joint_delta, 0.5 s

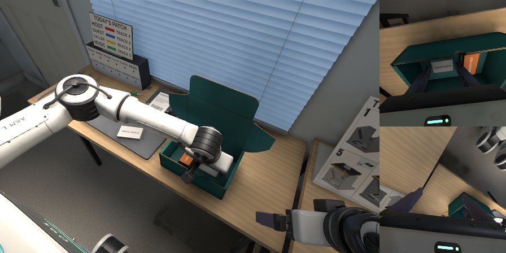R joints 42 70 -14 122 86 -104 15, 417 -337 159, 31 14 -94, -43 90 0, 128. L joints 94 -6 -101 74 -103 77 -97, 519 -98 31, 34 0 -94, 0 100 0, 79. Torso joints 205. Base. Camera 180 -182 634, 58 29 -76, 50 -86 4

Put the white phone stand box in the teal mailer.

R501500500500500500500500 L562558563509604620604497 B500500500
